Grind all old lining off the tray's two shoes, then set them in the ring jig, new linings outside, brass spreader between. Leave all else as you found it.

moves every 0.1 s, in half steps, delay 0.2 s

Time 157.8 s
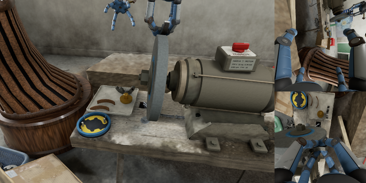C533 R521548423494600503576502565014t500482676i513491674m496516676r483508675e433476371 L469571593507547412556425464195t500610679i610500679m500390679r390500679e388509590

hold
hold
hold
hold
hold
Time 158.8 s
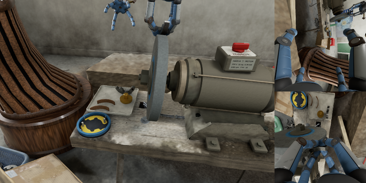C533 R521548423494600503576502565014t500482676i513491674m496516676r483508675e433476371 L469571593507547412556425464195t500610679i610500679m500390679r390500679e388509590

hold
R498476510500502500500
R496458520502510499500
R483462520505530493500
R469480513507550489500
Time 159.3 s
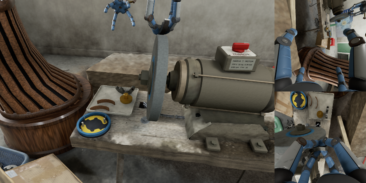C533 R521544425495600504578502563014t500482676i513491674m496516676r483508675e433476370 L469571593507547412556425464195t500610679i610500679m500390679r390500679e388509590

R463494505509558489500
R460502502512560490500
R462506501513560491500
R462506501516560491500
R462506501518560493500
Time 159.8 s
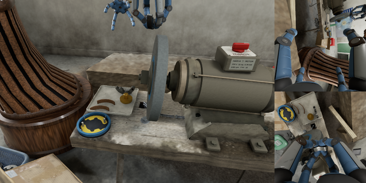C533 R512542427509599513598489514014t500482676i513491674m496516676r483508675e411489376 L469571593507547412556425464195t500610679i610500679m500390679r390500679e388509590

R462506501517558496500
R462506501520558496500e418538551
R462506501521558498500e418514527
R462504501523556499500e423494505
R463506500526554499500e426482490
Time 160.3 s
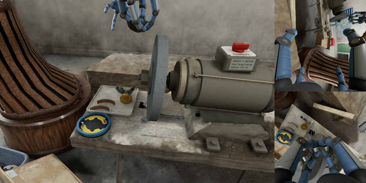C533 R503545427524595521589487457014t500482676i513491674m496516676r483508675e386501389 L469571593507547412556425464195t500610679i610500679m500390679r390500679e388508590

R460506500528552499500e421492509
R460506500530552501500e418510543
R462504501531554503500e421516559
R462506501532552504500e425512561
R462506501534550503500e428506561
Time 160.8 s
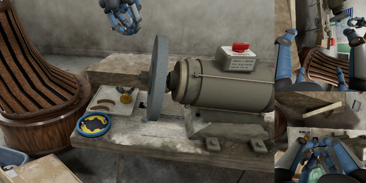C533 R493547427538588530556504417014t500482676i513491674m496516676r483508675e364500396 L469571593507547412556425464195t500610679i610500679m500390679r390500679e388508590

R463506500534548506500e433502557
R474504501522532505500e460500536
hold
R497498500
hold
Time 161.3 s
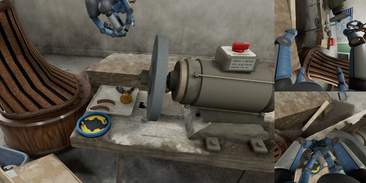C533 R487548428547581534525525406014t500482676i513491674m496516676r483508675e350501408 L469571593507547412556425464195t500610679i610500679m500390679r390500679e388508590

hold
hold
hold
hold
hold
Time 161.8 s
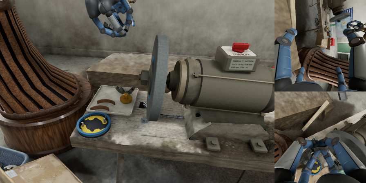C533 R487548428546582535525525407014t500482676i513491674m496516676r483508675e350501408 L469571593507547412556425464195t500610679i610500679m500390679r390500679e388508590

hold
hold
hold
hold
hold
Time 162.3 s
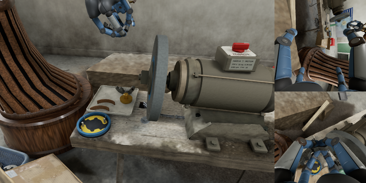C533 R487548428546582535525525407014t500482676i513491674m496516676r483508675e350501408 L469571593507547412556425464195t500610679i610500679m500390679r390500679e388508590

hold
R498498501502500499500
hold
hold
hold
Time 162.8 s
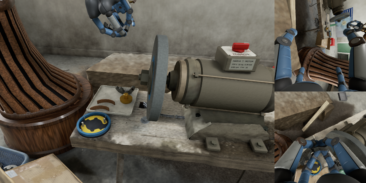C533 R487548428547581535525526407014t500482676i513491674m496516676r483508675e350501408 L469571593507547412556425464195t500610679i610500679m500390679r390500679e388508590

hold
hold
hold
hold
hold
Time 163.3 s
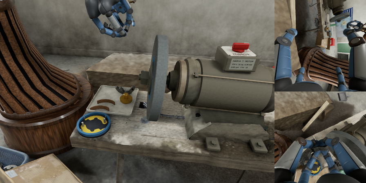C533 R487548428547581535526526407014t500482676i513491674m496516676r483508675e350501408 L469571593507547412556425464195t500610679i610500679m500390679r390500679e388508590

hold
hold
hold
hold
hold
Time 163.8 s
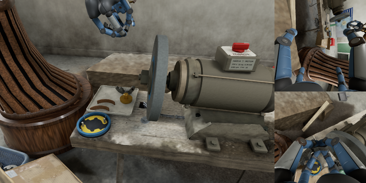C533 R487548428547581535526526407014t500482676i513491674m496516676r483508675e350501408 L469571593507547412556425464195t500610679i610500679m500390679r390500679e388508590

hold
hold
hold
hold
hold
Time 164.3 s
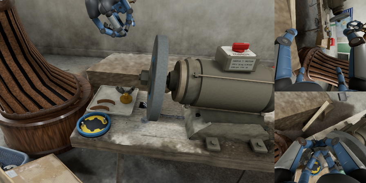C533 R487548428547581535526526407014t500482676i513491674m496516676r483508675e350501408 L469571593507547412556425464195t500610679i610500679m500390679r390500679e388508590

hold
hold
hold
hold
hold
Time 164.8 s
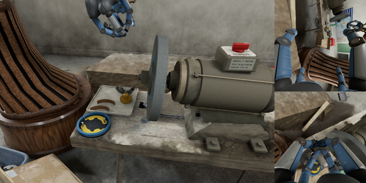C533 R487548428547581535526526407014t500482676i513491674m496516676r483508675e350501408 L469571593507547412556425464195t500610679i610500679m500390679r390500679e388508590

hold
hold
hold
hold
hold
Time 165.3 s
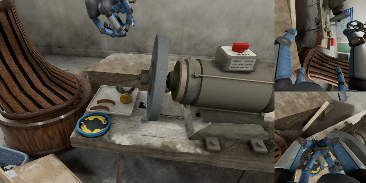C533 R487548428547581535526526407014t500482676i513491674m496516676r483508675e350501408 L469571593507547412556425464195t500610679i610500679m500390679r390500679e388508590

hold
hold
hold
hold
hold
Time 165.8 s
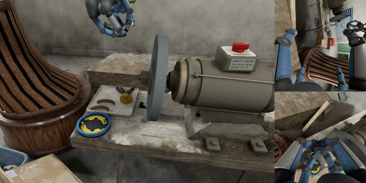C533 R487548428547581535526526407014t500482676i513491674m496516676r483508675e350501408 L469571593507547412556425464195t500610679i610500679m500390679r390500679e388508590

hold
hold
hold
hold
hold
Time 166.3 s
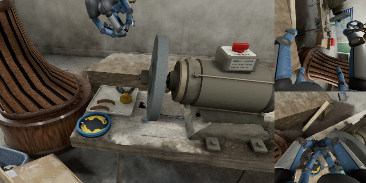C533 R487548428547581535526526407014t500482676i513491674m496516676r483508675e350501408 L469571593507547412556425464195t500610679i610500679m500390679r390500679e388508590

hold
R500494494500502503500
R515478471497514515500t500517490i479509486m504474483r523492485
R531462447495528528500t500518489i478509485m504473482r525492484
R536460443495532531500m504472481e606542502
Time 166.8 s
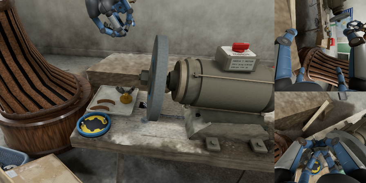C533 R488546425544583533520526406014t500482676i513491674m496516676r483508675e354503408 L469571593507547412556425464195t500610679i610500679m500390679r390500679e388508590

R534462445493532529500t500518489i478509485e608536503
R528466450492530525500e600528504
R523470459493526519500e590524516
R520474465493522516500e580520516
R520476465493522516500e573506496
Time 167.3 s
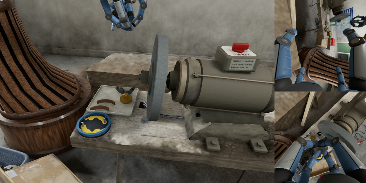C533 R496538410529594519488523403014t500482676i513491674m497516676r484508675e380512410 L469571593507547412556425464195t500610679i610500679m500390679r390500679e388508590

R522480461491524518500e559484455
R522482455489526518500e546464419
R524482451489526515500e542450404
R525488442487528516500e544436394
R528494431486532517500e549418388
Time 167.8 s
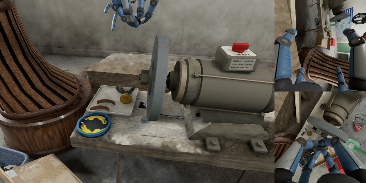C533 R502533399516598506464512408014t500482676i513491674m497516676r484508675e395506396 L469571593507547412556425464195t500610679i610500679m500390679r390500679e388508590

R530504424483534517500t500519488i477510484m502473481r524491484e552408391
R528512421485534516500e551414412
R526516420485532513500e551442449
R525518421483530511500e553466476
R525518424481530511500
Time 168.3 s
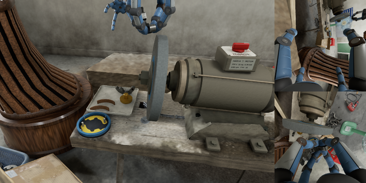C533 R511536375497599488435489425013t500482676i513491674m497516676r484508675e409485371 L469571593507547412556425464195t500610679i610500679m500390679r390500679e388508590

R525520424478530511500
R524522427479530510500
R522528434478528508500e556494513
R513530460483520504500
R503530495491508502500
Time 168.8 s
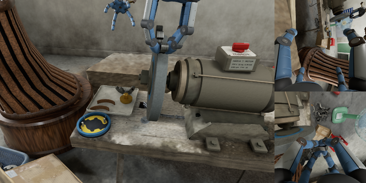C533 R517542356483595474420471448013t500482676i513491674m497516676r484508675e425480370 L469571593507547412556425464195t500610679i610500679m500390679r390500679e388508590

R497526515
R495526522499500498500
R497516518i478511485
R496506508
hold
